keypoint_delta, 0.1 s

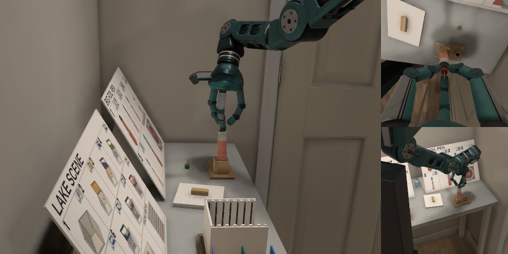R 105 346 1133, 0 100 0, 29 0 96, 18, tips 0 -18 152, 15 9 153, -15 9 152. Base. Camera 511, 1 31 95, 100 -3 0

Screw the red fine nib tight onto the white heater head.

R500500500502500508498500492t500504501i495497500m504498501 B500500500
